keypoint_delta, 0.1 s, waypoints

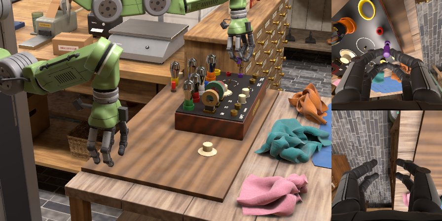R -141 653 1126, 0 100 0, 37 0 93, 40, tips 18 -28 146, 18 28 146, -18 28 146, -18 -28 146. L 281 661 1843, 12 98 -17, 77 2 64, 8, tips 19 12 145, 18 -13 146, -18 -4 145, -18 5 145. Base. Camera 821, 0 43 90, 100 0 0

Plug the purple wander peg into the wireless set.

R499500501498501495501501504t500500500i500500500m500500500r500500500 L507517494498499495510500506t500464475i500550459m500545457r500455458 B500499500
